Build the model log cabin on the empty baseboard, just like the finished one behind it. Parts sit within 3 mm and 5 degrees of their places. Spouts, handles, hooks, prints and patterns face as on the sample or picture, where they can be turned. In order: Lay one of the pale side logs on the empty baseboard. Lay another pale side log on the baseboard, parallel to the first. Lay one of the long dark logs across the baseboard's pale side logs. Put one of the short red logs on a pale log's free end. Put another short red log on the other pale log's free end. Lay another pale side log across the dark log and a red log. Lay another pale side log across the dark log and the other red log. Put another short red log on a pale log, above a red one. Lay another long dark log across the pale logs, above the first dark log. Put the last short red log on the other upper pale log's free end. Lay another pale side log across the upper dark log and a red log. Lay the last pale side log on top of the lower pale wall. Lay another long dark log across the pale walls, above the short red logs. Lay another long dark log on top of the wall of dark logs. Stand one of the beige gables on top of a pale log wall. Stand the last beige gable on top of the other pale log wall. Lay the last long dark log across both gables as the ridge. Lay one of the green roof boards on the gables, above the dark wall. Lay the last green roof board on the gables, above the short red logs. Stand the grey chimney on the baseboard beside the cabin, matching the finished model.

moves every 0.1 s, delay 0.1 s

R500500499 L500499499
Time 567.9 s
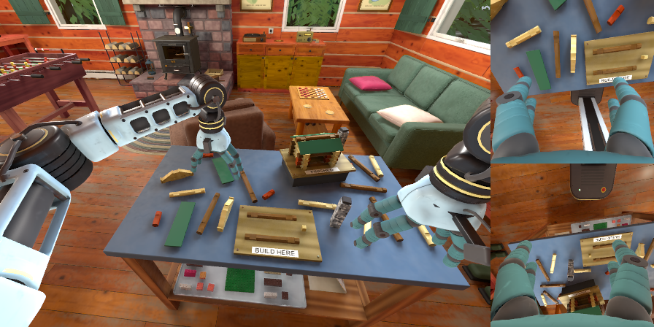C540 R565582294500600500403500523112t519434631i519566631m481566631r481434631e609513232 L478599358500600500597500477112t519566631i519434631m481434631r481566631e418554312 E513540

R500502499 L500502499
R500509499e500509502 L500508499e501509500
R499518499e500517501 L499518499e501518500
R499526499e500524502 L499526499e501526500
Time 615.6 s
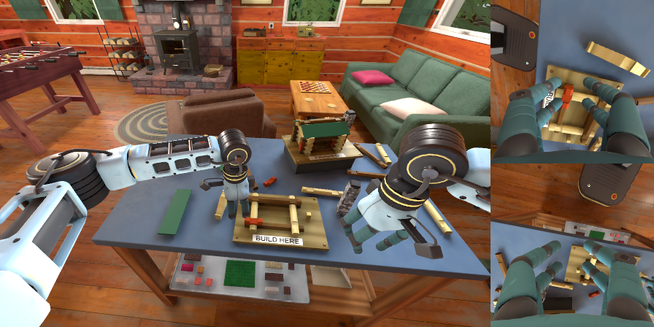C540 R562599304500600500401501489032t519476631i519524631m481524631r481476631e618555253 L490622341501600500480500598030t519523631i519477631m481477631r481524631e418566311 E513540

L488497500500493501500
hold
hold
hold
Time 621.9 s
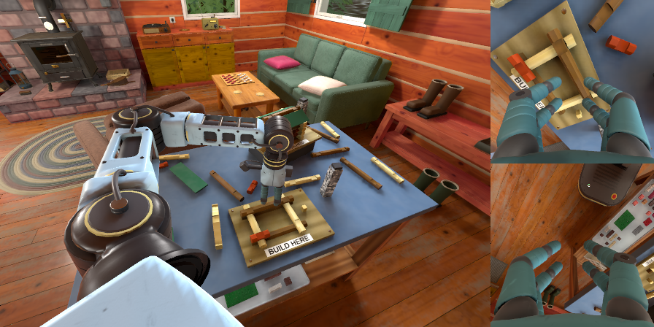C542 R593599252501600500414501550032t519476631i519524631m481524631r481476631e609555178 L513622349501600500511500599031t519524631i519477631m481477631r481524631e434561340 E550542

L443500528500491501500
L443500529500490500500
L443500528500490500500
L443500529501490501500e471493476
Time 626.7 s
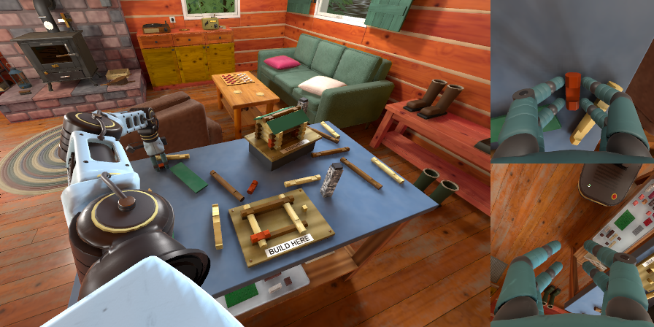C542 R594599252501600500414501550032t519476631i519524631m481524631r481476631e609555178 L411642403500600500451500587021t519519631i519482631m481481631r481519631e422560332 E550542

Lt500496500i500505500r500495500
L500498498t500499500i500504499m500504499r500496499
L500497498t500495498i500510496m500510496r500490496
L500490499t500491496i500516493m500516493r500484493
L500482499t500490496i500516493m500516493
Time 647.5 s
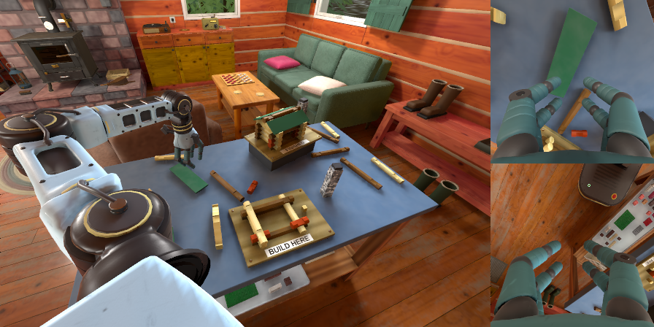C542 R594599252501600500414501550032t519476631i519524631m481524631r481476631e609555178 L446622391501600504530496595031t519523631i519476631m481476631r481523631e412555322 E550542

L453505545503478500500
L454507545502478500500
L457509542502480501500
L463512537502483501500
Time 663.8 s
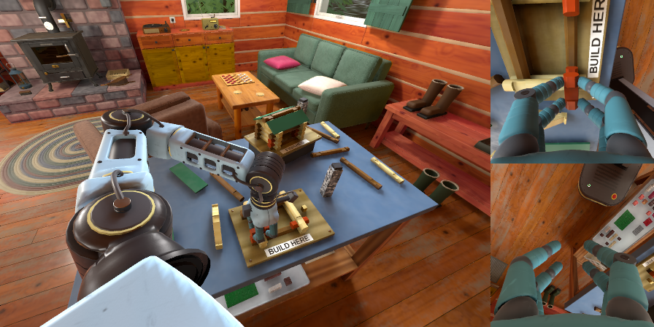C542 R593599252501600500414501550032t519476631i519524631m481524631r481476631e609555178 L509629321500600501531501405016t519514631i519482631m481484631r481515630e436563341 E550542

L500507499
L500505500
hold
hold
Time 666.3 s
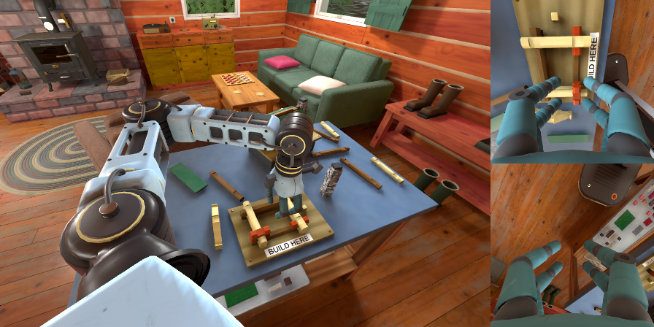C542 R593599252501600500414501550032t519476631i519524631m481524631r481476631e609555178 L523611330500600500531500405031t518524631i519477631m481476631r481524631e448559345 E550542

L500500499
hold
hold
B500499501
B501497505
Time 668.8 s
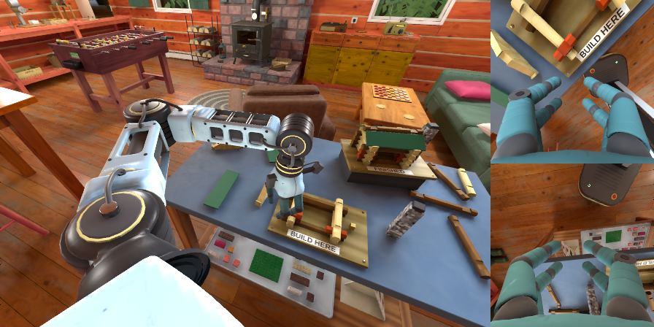C542 R594599252501600500414501550032t519476631i519524631m481524631r481476631e609555178 L523611330500600500531500405031t518524631i519477631m481476631r481524631e448559345 E550542

B518448585
B518448586
B518448586
B518448585
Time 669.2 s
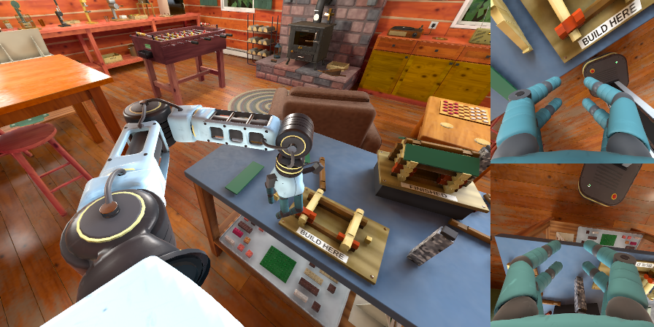C542 R594599252501600500414501550032t519476631i519524631m481524631r481476631e609555178 L523611330500600500531500405031t518524631i519477631m481476631r481524631e448559345 E550542

B517449583
B517450582
B516451580
B516452578
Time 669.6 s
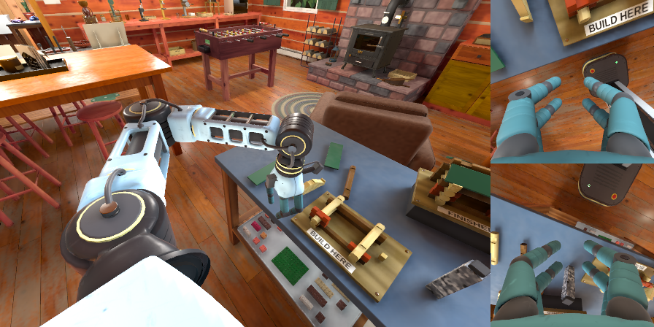C542 R593599252501600500414501550032t519476631i519524631m481524631r481476631e609555179 L523611330500600500531500405031t518524631i519477631m481476631r481524631e448559345 E550542

B515453575
B515455573
B514458570
B513460566
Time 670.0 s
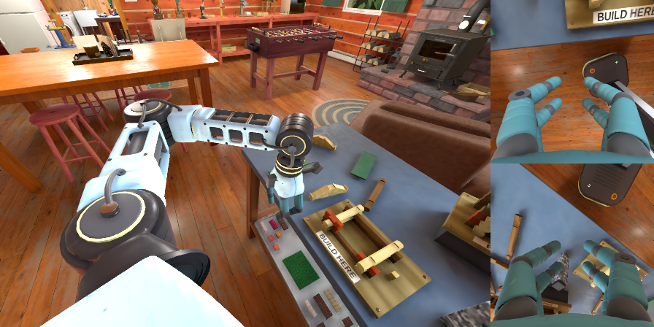C542 R593599252501600500414501550032t519476631i519524631m481524631r481476631e609555179 L523611330500600500531500405031t518524631i519477631m481476631r481524631e448559345 E550542

B512462561
B511464557
B510467553
B509470549
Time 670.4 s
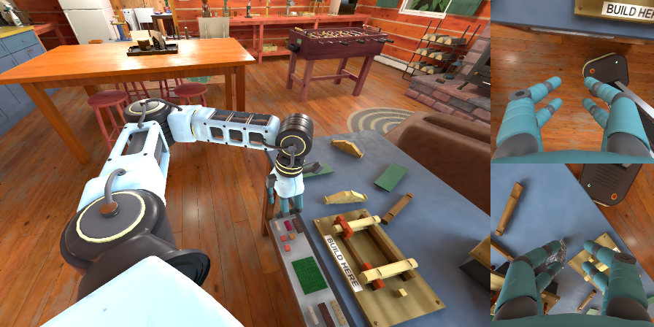C542 R593599252501600500414501550032t519476631i519524631m481524631r481476631e609555178 L523611330500600500531500405031t518524631i519477631m481476631r481524631e448559345 E550542

B508474543
B507477538
B506480533
B504483528
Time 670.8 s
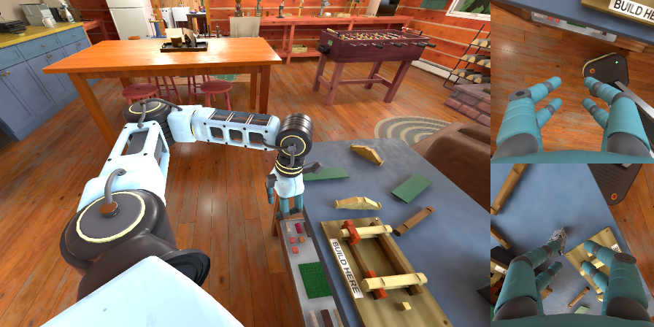C542 R593599252501600500414501550032t519476631i519524631m481524631r481476631e609555178 L523611330500600500531500405031t518524631i519477631m481476631r481524631e448559345 E550542

B503486521
B503490515
B502494510
hold
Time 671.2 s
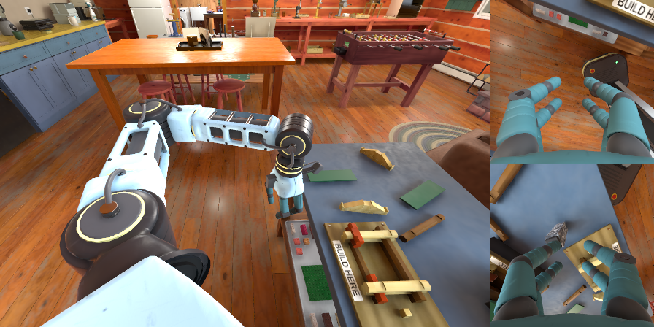C542 R593599252501600500414500550032t519476631i519524631m481524631r481476631e608555178 L523611330500600500531500405031t518524631i519477631m481476631r481524631e448559345 E550542

hold
hold
hold
hold
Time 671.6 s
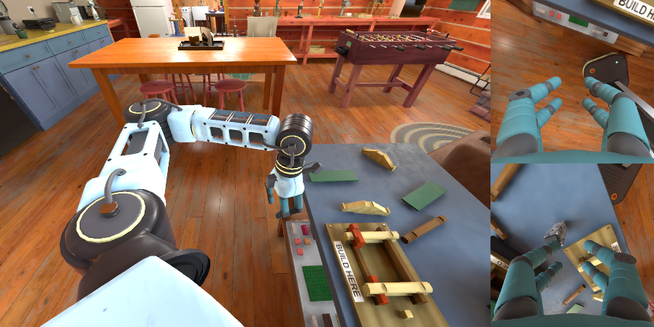C542 R593599252501600500414501550032t519476631i519524631m481524631r481476631e609555178 L523611330500600500531500405031t518524631i519477631m481476631r481524631e448559345 E550542

E498500
E486500
E462500
E430500
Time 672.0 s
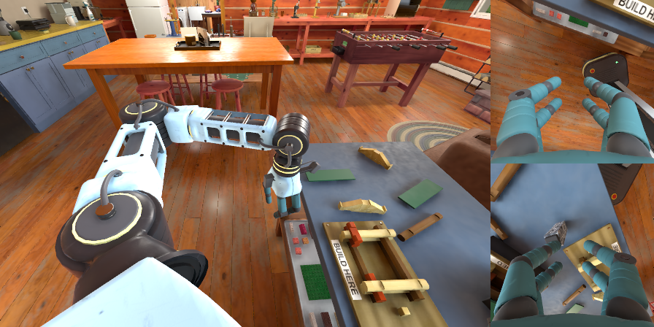C542 R592599257501600500411501546032t519476631i519524631m481524631r481476631e611555184 L518611331500600500536500407031t518524631i519477631m481476631r481524631e442559342 E547542

E399500
E373500
E355500
E349500
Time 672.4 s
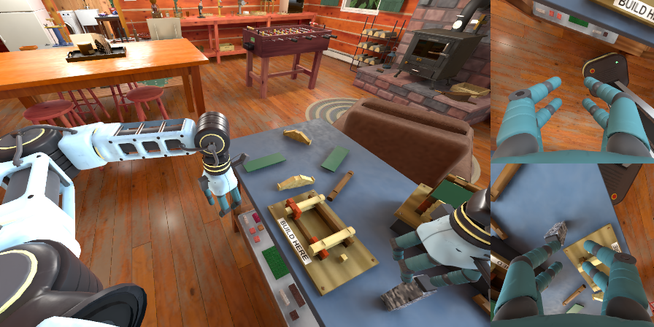C542 R568599298501600500400501498032t519476631i519524631m481524631r481476631e620555243 L468611327500600500576500435031t518524631i519477631m481476631r481524631e396559301 E519542

E353500
E369500
E395500
E428500
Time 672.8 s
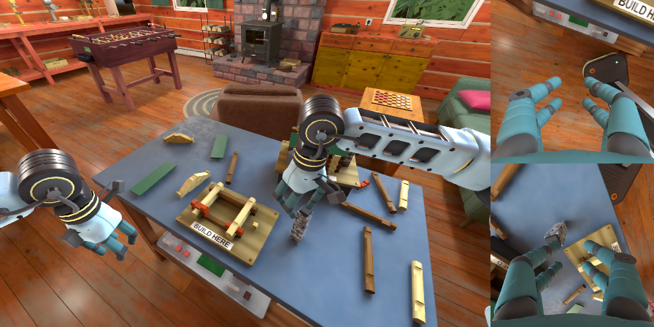C542 R519599325500600501418501443032t519476631i519524631m481524631r481476631e593555308 L419611293500600500599500488031t518524631i519477631m481476631r481524631e374559232 E485542

hold
hold
hold
hold
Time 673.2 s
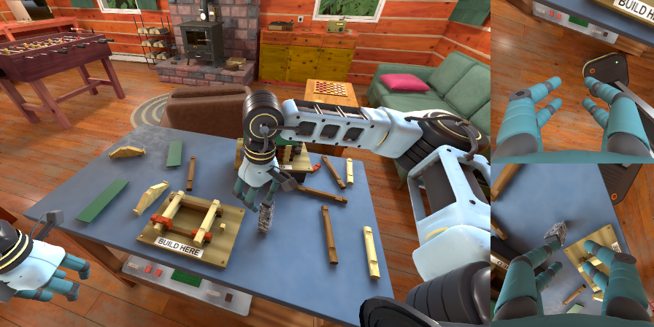C542 R506599327500600501426501432032t519476631i519524631m481524631r481476631e582555320 L412611282500600500600500502031t518524631i519477631m481476631r481524631e375559215 E477542

hold
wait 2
R509501505500502500500
R518503512500504500500
R530506521500506500500
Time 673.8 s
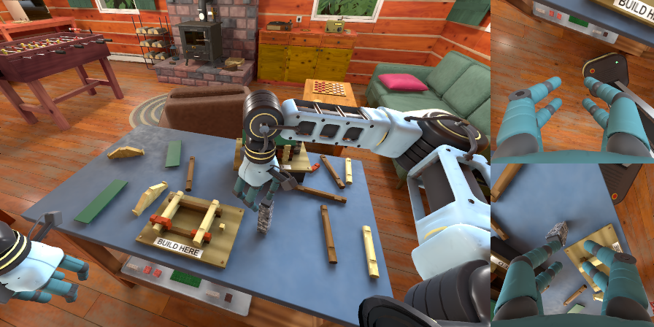C542 R509599329500600501425501434032t519476631i519524631m481524631r481476631e584555319 L412611282500600500600500502031t518524631i519477631m481476631r481524631e375559215 E477542

R538508527500508500500
R545510533500509500500
R550510537500511500500
R552511539500511500500
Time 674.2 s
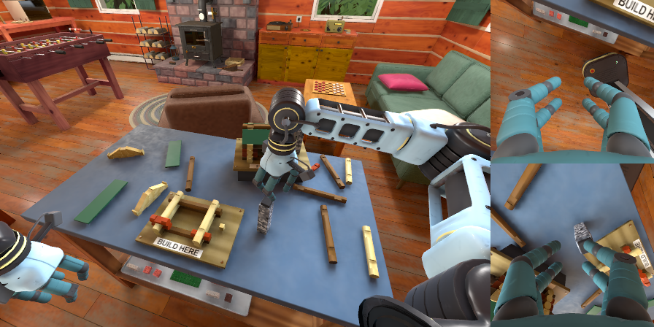C542 R523603340500600500418500442032t519476631i519524631m481524631r481476631e594557312 L411611282500600500600500502031t518524631i519477631m481476631r481524631e375559214 E477542

R553511539500511499500
R553511539501511499500
R553511539501512499500
R553511539501512500500
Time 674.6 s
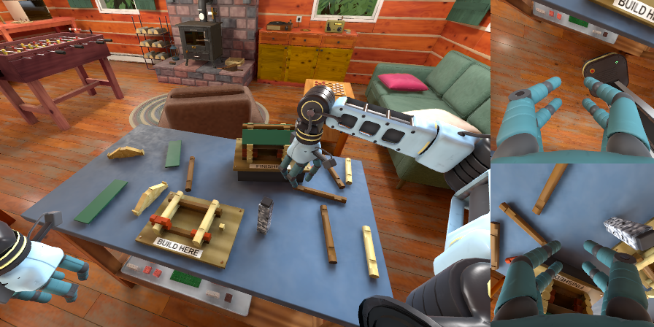C542 R542607354500600500411499454032t519476631i519524631m481524631r481476631e601558306 L411611282500600500600500502031t518524631i519477631m481476631r481524631e375559214 E477542

R553511539501511499500
R553512539501511499500
R553512539501511499500
R553514539500512500500e495500507
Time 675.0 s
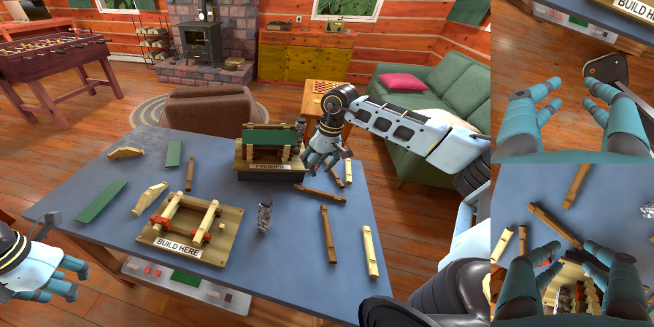C542 R561611369500600500406499467032t519476631i519524631m481524631r481476631e602559304 L411611282500600500600500502031t518524631i519477631m481476631r481524631e375559214 E477542

R552515539501511500500
R551516539501511499500
R549520537501511499500
R541526531501509499500
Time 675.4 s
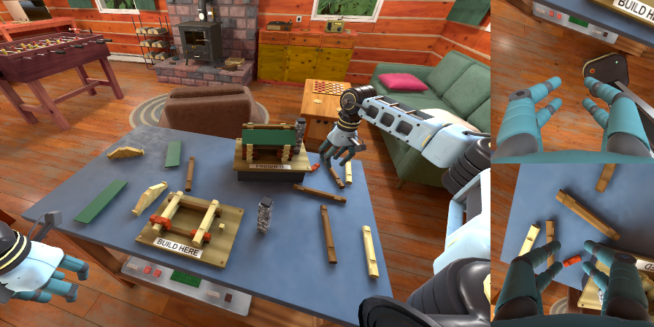C542 R580617383499600499402499481032t519476631i519524631m481524631r481476631e597560309 L411611282500600500600500502031t518524631i519477631m481476631r481524631e375559214 E477542

R531532524501507499500
R518532514
R507528506
R501518501
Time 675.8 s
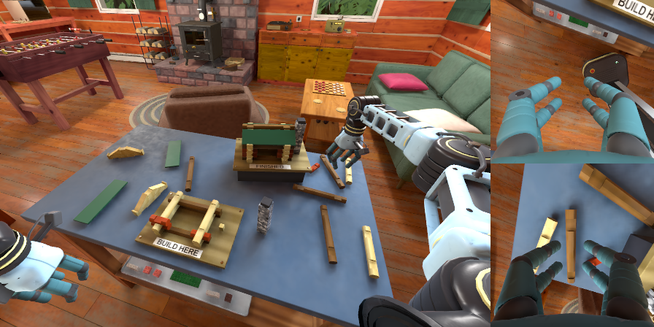C542 R589629389499600499401499487032t519476631i519524631m481524631r481476631e591564314 L411611282500600500600500502031t518524631i519477631m481476631r481524631e375559214 E477542

hold
hold
hold
hold
hold
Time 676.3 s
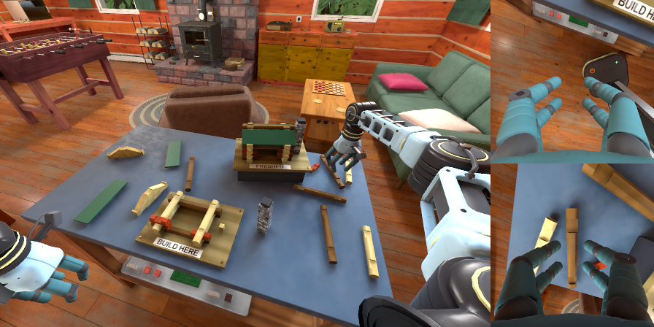C542 R589631390500600500401500487032t519476631i519524631m481524631r481476631e590565314 L411611282500600500600500502031t518524631i519477631m481476631r481524631e375559214 E477542

R499499499
R498498499
hold
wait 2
R500509498500501500500
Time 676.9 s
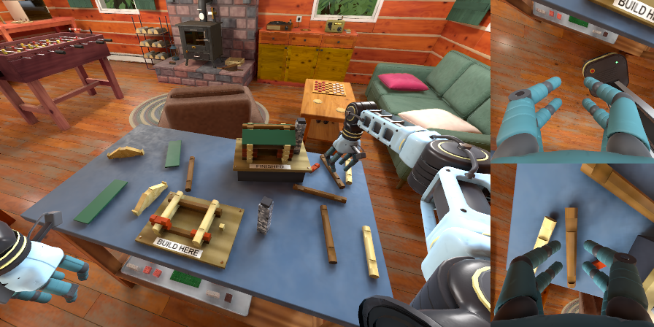C542 R588631390500600500401500487032t519476631i519524631m481524631r481476631e590565314 L411611282500600500600500502031t518524631i519477631m481476631r481524631e375559214 E477542

R501518497
R501523497
R501522498
R500517498
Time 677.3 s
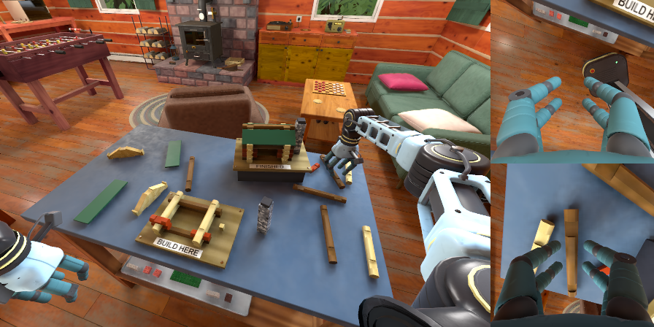C542 R589638389500600499401500488032t519476631i519524631m481524631r481476631e589567314 L411611282500600500600500502031t518524631i519477631m481476631r481524631e375559214 E477542

R500512498
R500506498
hold
R500500499
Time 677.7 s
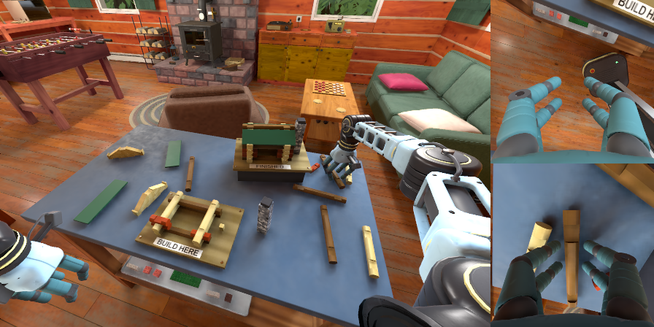C542 R589642389500600500401500488032t519476631i519524631m481524631r481476631e588569315 L411611282500600500600500502031t518524631i519477631m481476631r481524631e375559214 E477542

hold
hold
Rt500505500i500495500m500495500r500504500
R500500499
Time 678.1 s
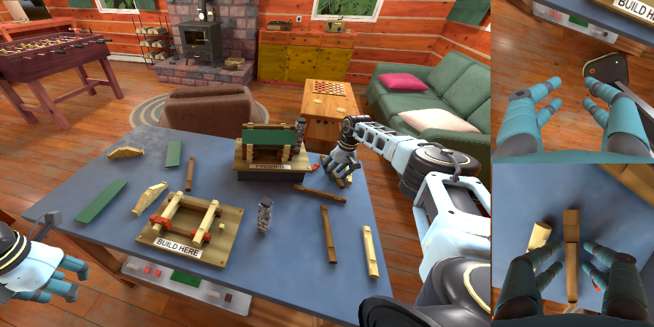C542 R589642389500600500401500488030t519477631i519523631m481523631r481477631e588569315 L411611282500600500600500502031t518524631i519477631m481476631r481524631e375559214 E477542

Ri500495500r500504500
Rt500505500i500495500m500495500r500504500
Ri500495500m500495500r500504500
Rt500505500i500495500r500504500
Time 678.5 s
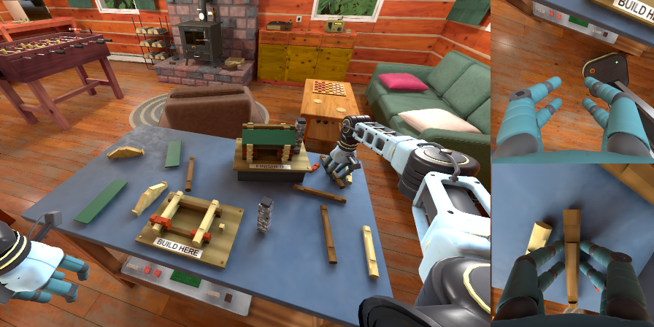C542 R589642389500600500401500488019t519483631i519518631m481518631r481482631e588569315 L411611282500600500600500502031t518524631i519477631m481476631r481524631e375559214 E477542

R499498498t500501500i500498500m500499500r500501500
R499496498t500505498i500492497m500493497r500507498
R498490497t500508496i500486494m500487494r500513495
R496483495t500511495i500482492m500483493r500516493
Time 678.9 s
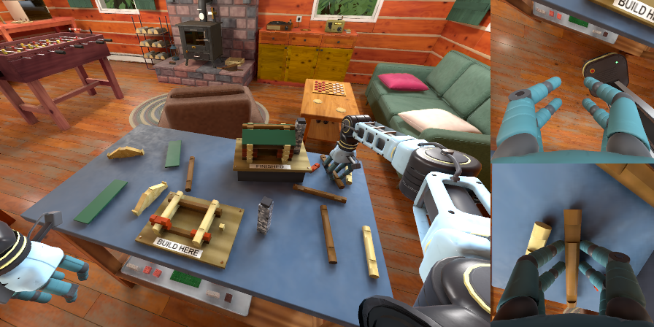C542 R588641389500600500401500488017t519484631i519517631m481516631r481483631e589568314 L411611282500600500600500502031t518524631i519477631m481476631r481524631e375559214 E477542

R487476488m500485494
R478472479501499500500i500484493r500515494
R471467469500497500500
R469465462500494500500
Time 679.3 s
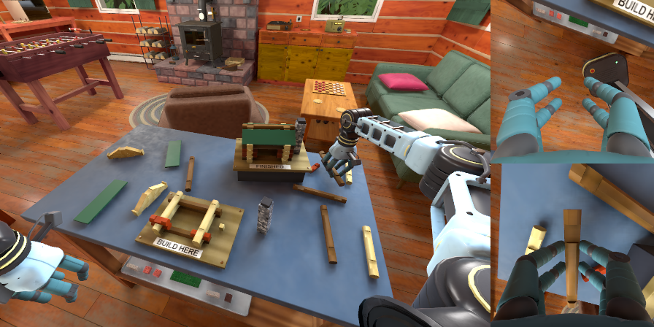C542 R582632383500600500401500486016t519484630i519516631m481516630r481483630e597564309 L411611282500600500600500502031t518524631i519477631m481476631r481524631e375559214 E477542

R469464457500490500500
R469465454499487501500
R469466453499484501500
R467468454499482500500
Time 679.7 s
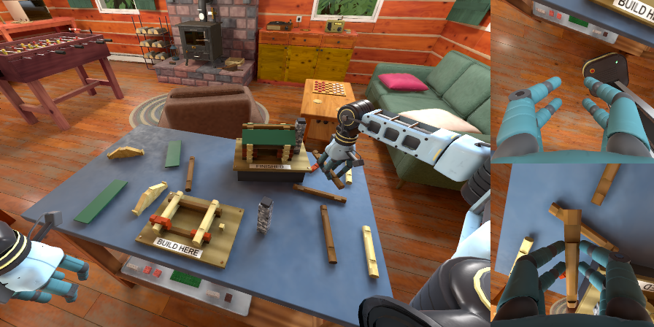C542 R571619368500600501404501472016t519484630i519516631m481516630r481483630e606560299 L411611282500600500600500502031t518524631i519477631m481476631r481524631e375559215 E477542

R459473460499480500500
R451480467499478500500
R443489477498478501500
R439496486498479501500e478500528
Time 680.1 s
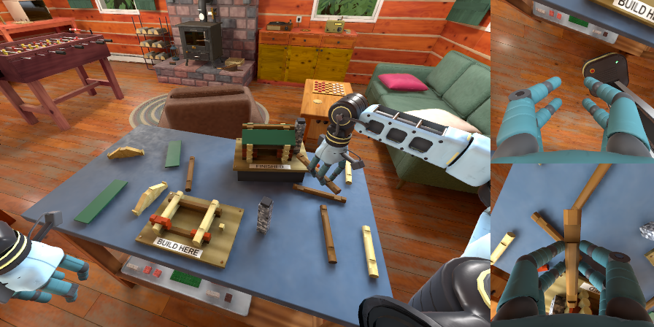C542 R555611356501600501414501449016t519484630i519516631m481516630r481483630e606559300 L411611282500600500600500502031t518524631i519477631m481476631r481524631e375559215 E477542

R436503494499480501500e471500533
R436506499500480500500
R437509501500481500500
R437509500500481500500
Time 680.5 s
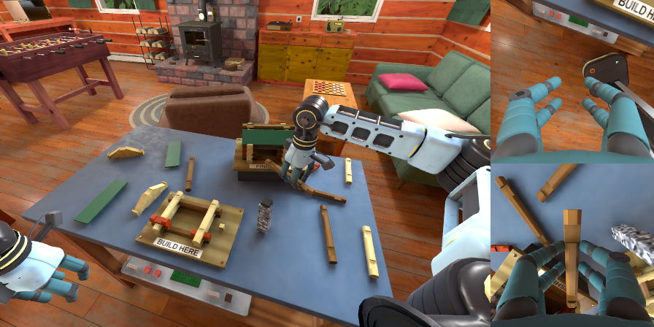C542 R532613355501600500429501429016t519484630i519516631m481516630r481483630e594560311 L411611282500600500600500502031t518524631i519477631m481476631r481524631e375559215 E477542

R437510498500481501500
R437510496500481501500
R437511493500481501500
R438511491500481501500
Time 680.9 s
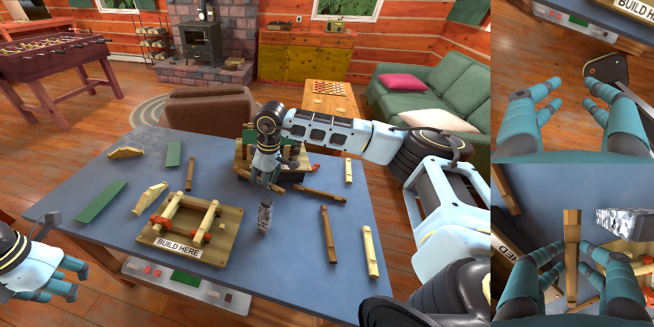C542 R509617354501600500448500415016t519484630i519516631m481516630r481483630e578562321 L411611282500600500600500502031t518524631i519477631m481476631r481524631e375559214 E477542

R438510489501482501500
R438509488501483501500
R437507487501486501500
R438505488500489501500
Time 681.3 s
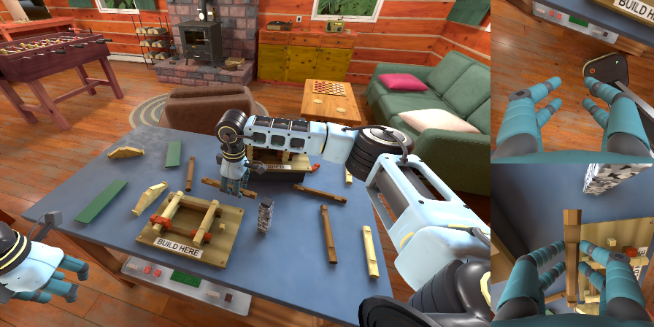C542 R487621350501600500467500405016t519484630i519516631m481516630r481484630e559564325 L412611282500600500600500502031t518524631i519477631m481476631r481524631e375559214 E477542

R442503490
R448502492501497501500
R460504494501499501500
R474507496
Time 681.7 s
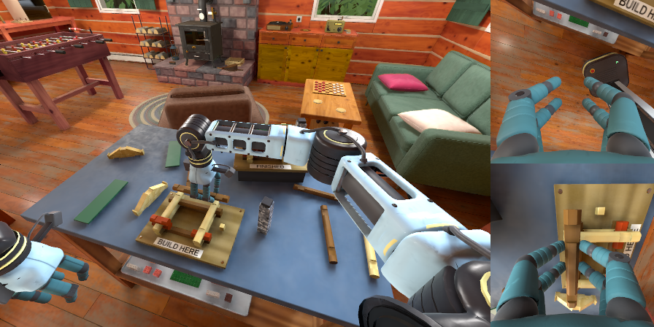C542 R467622347501600500473500404016t519484630i519516631m481516630r481484630e540565325 L412611282500600500600500502031t518524631i519477631m481476631r481524631e375559214 E477542

R487506498
R496503499
hold
hold
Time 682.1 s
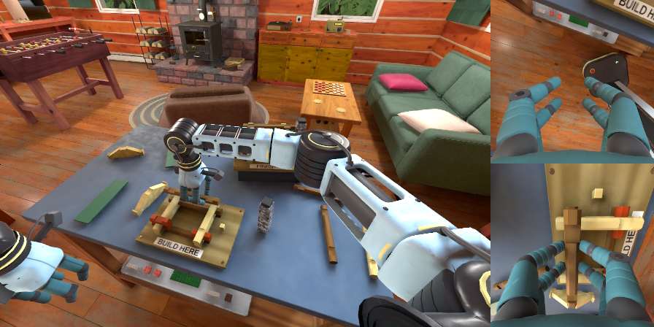C542 R464624347500600500473500404016t519484630i519516631m481516630r481484630e537566324 L412611282500600500600500502031t518524631i519477631m481476631r481524631e375559214 E477542

hold
hold
R502500500
R503500500
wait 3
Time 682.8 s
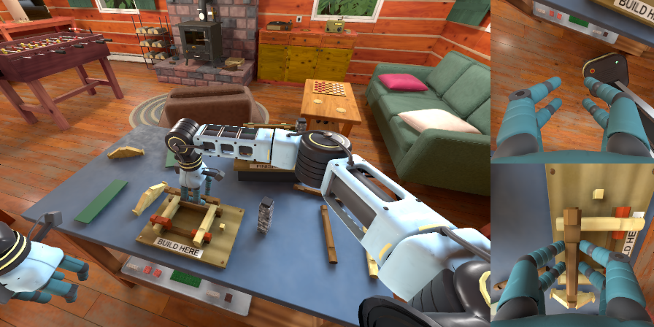C542 R464624347500600500473500404016t519484630i519516631m481516630r481484630e537566324 L412611282500600500600500502031t518524631i519477631m481476631r481524631e375559214 E477542

R502505499499500501500
R503510499499499502500
R503513499
R502513500
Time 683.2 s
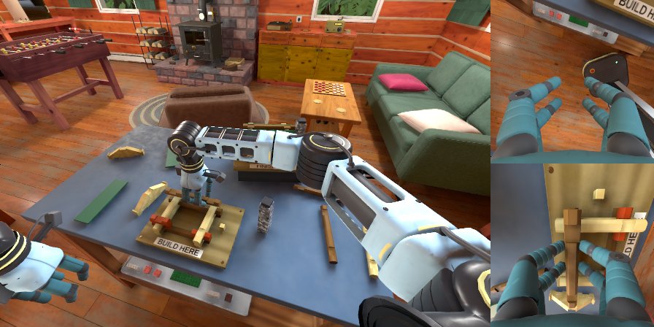C542 R465627347499600499474499404016t519484630i519516631m481516630r481484630e538567324 L412611282500600500600500502031t518524631i519477631m481476631r481524631e375559214 E477542

R501512500
R501510499500500500500
R501507499
R501505499
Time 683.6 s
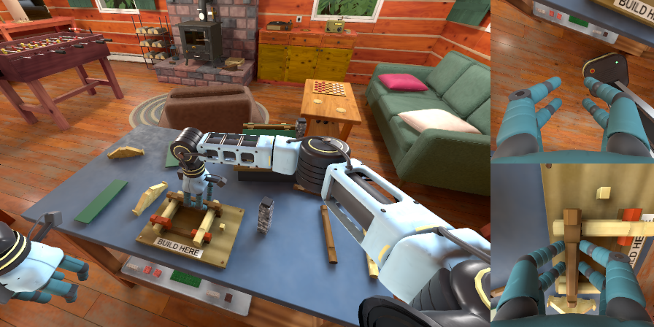C542 R465631347499600499474499403016t519484630i519516631m481516630r481484630e538569324 L412611282500600500600500502031t518524631i519477631m481476631r481524631e375559214 E477542

hold
hold
Rt500509497
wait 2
R501501500t500505498i500492497m500492497r500508497
Rt500501500i500501500m500501500r500501500
Rt500498500i500502500m500502500r500498500
Rt500496500i500504500m500504500r500496500
R501499499t500495500i500504500m500504500r500495500
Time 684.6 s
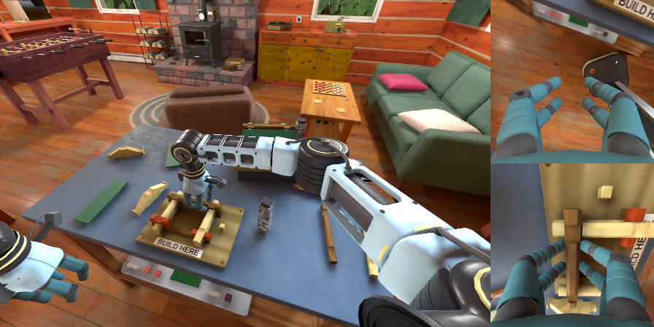C542 R464632347499600499474499404020t519483631i519519631m481518631r481482631e538570324 L412611282500600500600500502031t518524631i519477631m481476631r481524631e375559215 E477542

R502496499i500503500
R506490500i500502500m500503500
R513485501t500498500i500502500
R527484505r500499500
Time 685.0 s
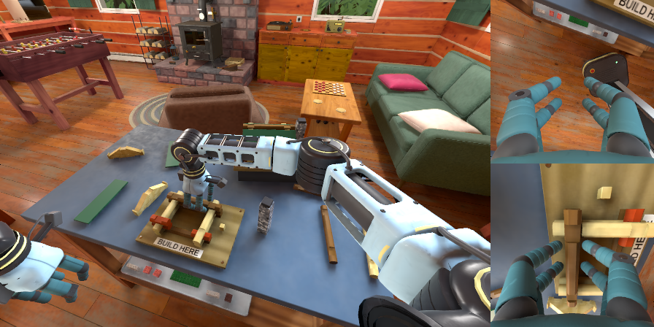C542 R465630347499600499474499403028t519478631i519522631m481522631r481478631e540568324 L412611282500600500600500502031t518524631i519477631m481476631r481524631e375559214 E477542

R541486507m500501500e536491506
R554490510500498500500
R561491512501495501500
R562492515502490501500
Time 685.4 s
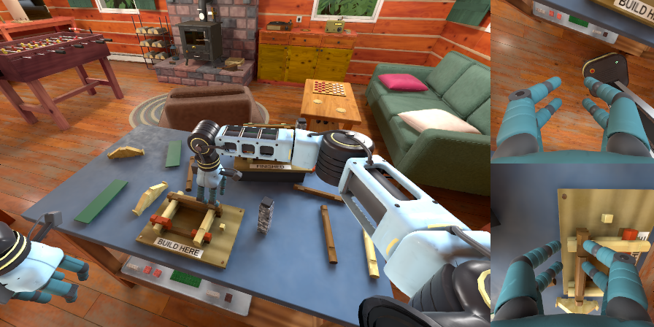C542 R480625350498600500475500403030t519477631i519523631m481523631r481477631e556566326 L412611282500600500600500502031t518524631i519477631m481476631r481524631e375559214 E477542

R561493517504485502500
R559493518505482502500r500499500
R559493518506480502500
R560491517506480502500
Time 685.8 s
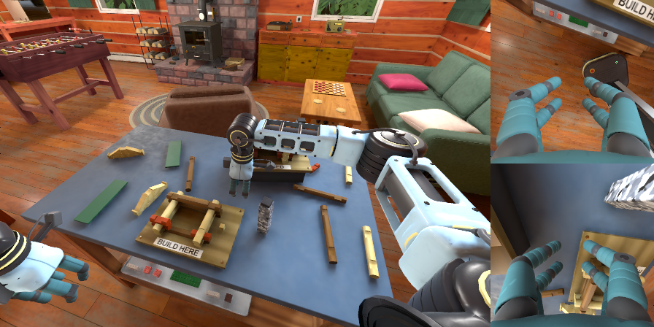C542 R501623357495600505493504400030t519477631i519523631m481523631r481477631e576564321 L411611282500600500600500502031t518524631i519477631m481476631r481524631e375559214 E477542

R562490517507480502500
R563490516507482501500
R563490516506483501500
R563491516506484500500
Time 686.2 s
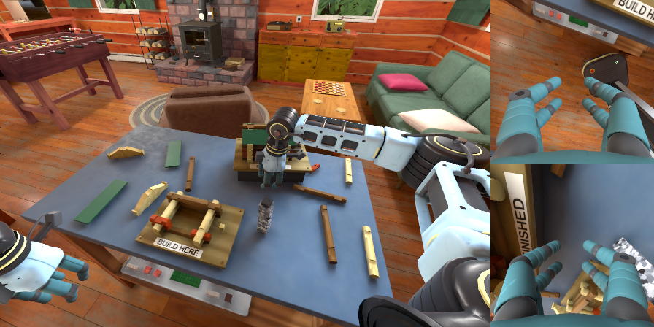C542 R523619363490599511517513402030t519477631i519523631m481523631r481476631e594562312 L411611282500600500600500502031t518524631i519477631m481476631r481524631e375559214 E477542

R563493518506484500500
R562497520507484500500
R561500522507484500500
R561503524507485499500
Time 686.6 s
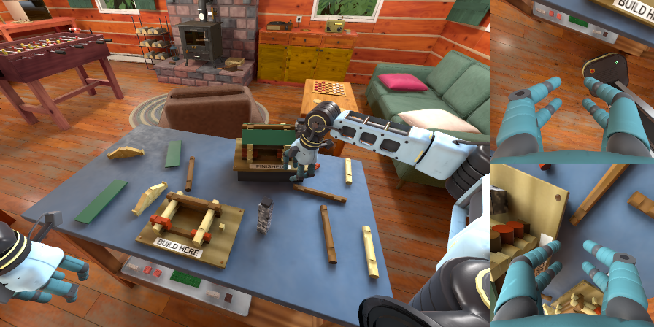C542 R546618370486598516536520409030t519477631i519524631m481523631r481476631e604561302 L411611282500600500600500502031t518524631i519477631m481476631r481524631e375559214 E477542

R560506526506486499500
R557511529506487499500
R552515531506488499500
R539522533505491499500
